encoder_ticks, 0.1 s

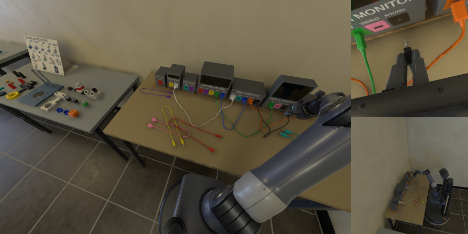R joints 35 47 62 22 49 -47, 624 -317 65, 49 1 -87, 0 -100 0, 11. Torso joints 414. Base. Camera 13 175 593, 58 19 -79, 31 -95 0
2445,2585,2752,2301,2602,1517,11,414,0,0,2048

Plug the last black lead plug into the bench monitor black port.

2435,2610,2717,2297,2606,1528,0,414,0,0,2048
